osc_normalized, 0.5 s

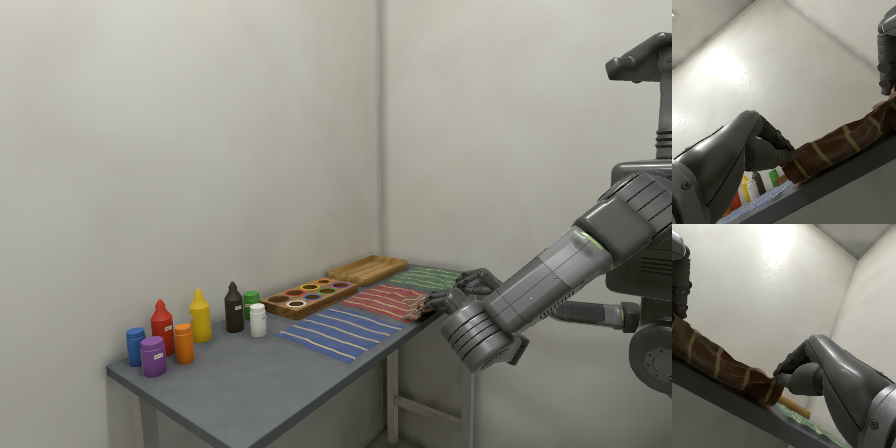R 493 -86 54, 92 25 -31, 30 8 95, 0, tips 15 45 125, 23 50 126, 4 49 126, -12 47 122, -27 49 109. L 469 102 54, 95 -1 -30, -30 1 -95, 0, tips 13 -43 125, 22 -50 126, 6 -50 127, -12 -46 121, -27 -49 110. Base. Camera -100 1028 448, 70 -70 -16, -71 -70 -3

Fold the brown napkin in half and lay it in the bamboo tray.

[0.104, 0.005, 0.197, -0.055, 0.206, 0.003, 1.00, 0.000, 0.000, 0.000, 0.000, 0.000, 0.000, 0.000, 0.000, 0.000, 0.000, 0.000, 0.000, 0.000, 0.000, 0.000, 0.099, 0.019, 0.192, 0.006, 0.219, 0.001, 1.00, 0.000, 0.000, 0.000, 0.000, 0.000, 0.000, 0.000, 0.000, 0.000, 0.000, 0.000, 0.000, 0.000, 0.000, 0.000, 0.000, 0.000, 0.000]
